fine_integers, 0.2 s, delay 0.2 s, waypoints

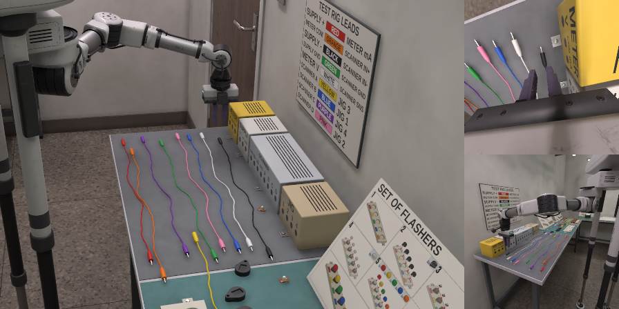R 807 73 83, 1 0 -100, 92 -39 1, 19. Base. Camera -253 -1430 946, 53 71 -47, 82 -58 5
80722,7258,8315,26195,17289,126,1889,0,0,0

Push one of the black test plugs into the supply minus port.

80722,7258,7915,26236,17239,184,3589,-51,38,-4
